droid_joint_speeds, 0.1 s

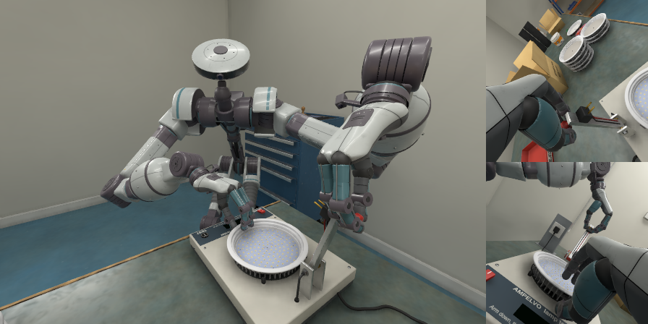R joints 81 26 -55 122 -145 51 -158, 664 173 93, 31 46 -83, 47 69 55, 43, tips 21 22 153, 30 85 155, 5 86 154. L joints 103 50 -32 89 72 -88 -25, 855 391 261, 18 17 -97, -71 71 -1, 15, tips 22 -40 153, 30 -74 155, 6 -77 155. Torso joints 278. Camera 1187 279 454, -93 -17 -33, -18 98 -1

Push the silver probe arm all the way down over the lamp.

[0.10, 0.03, 0.05, 0.10, 0.09, 0.13, 0.06, 0.67, 0.006, 0.058, -0.001, 0.000, 0.000, 0.000, 0.000, 0.000, 0.000, 0.00, 0.00, 0.00, 0.01, 0.00, 0.00, 0.00, 1.00, 0.000, 0.000, 0.000, 0.001, 0.016, -0.003, 0.000, 0.000, 0.000, 0.001]
